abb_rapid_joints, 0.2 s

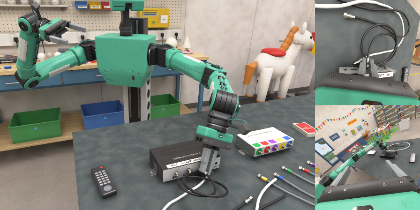R joints 73 26 -32 101 -73 66 1, 564 -11 377, 4 98 -19, 95 -10 -31, 110. L joints 83 49 -73 47 90 -66 34, 819 552 39, 49 -15 -86, 53 -74 43, 10. Torso joints 512. Camera 1405 549 492, -89 -23 -40, -25 97 1
T_ROB_R: MoveAbsJ [73.3,25.9,-32.1,101.3,-73.0,66.0,1.3], vmax, fine, tool0;
T_ROB_R: g_MoveTo 110.0;
T_ROB_L: MoveAbsJ [82.9,49.1,-73.2,46.9,89.9,-66.2,34.3], vmax, fine, tool0;
T_ROB_L: g_MoveTo 10.4;
Set_torso [512.0];

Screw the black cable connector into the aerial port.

T_ROB_R: MoveAbsJ [73.2,26.1,-32.0,101.3,-72.9,66.1,1.2], vmax, fine, tool0;
T_ROB_L: MoveAbsJ [78.8,51.7,-68.4,47.9,98.4,-61.8,31.0], vmax, fine, tool0;
T_ROB_L: g_MoveTo 25.4;
